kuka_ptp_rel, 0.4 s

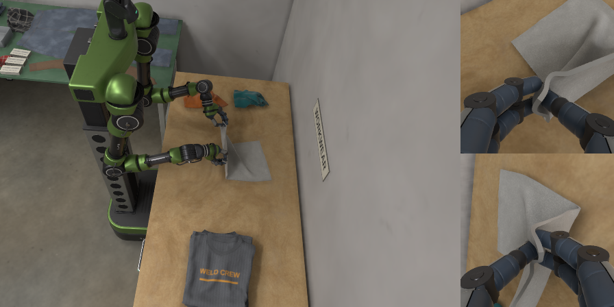R joints -9 -23 128 27 -31 145, 487 -123 970, 59 15 -79, -69 -41 -59, 0, tips 0 -6 146, 12 4 147, -12 5 147. L joints -2 -12 127 41 -93 56, 485 118 973, 68 -14 -72, -44 -87 -25, 0, tips 0 8 145, 12 -4 147, -12 -2 147. Torso joints 673. Base. Camera 376 -1089 2432, 8 57 -82, 99 1 10

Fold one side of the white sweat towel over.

R: PTP_REL {A1 -2.26, A2 -5.46, A3 -1.59, A4 -1.52, A5 5.68, A6 1.67}
L: PTP_REL {A1 -0.47, A2 -6.01, A3 -0.71, A4 -0.02, A5 4.21, A6 -1.50}
